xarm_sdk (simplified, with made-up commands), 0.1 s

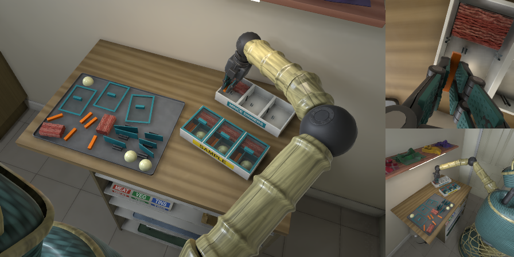R 907 -314 81, 8 16 -98, -47 -86 -18, 12. Base. Camera 43 -258 954, 58 5 -82, 16 -99 5
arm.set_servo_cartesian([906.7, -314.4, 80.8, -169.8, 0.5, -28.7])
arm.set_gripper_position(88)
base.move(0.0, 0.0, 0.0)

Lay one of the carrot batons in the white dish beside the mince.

arm.set_servo_cartesian([907.1, -313.5, 69.3, -169.8, 0.5, -28.7])
arm.set_gripper_position(67)
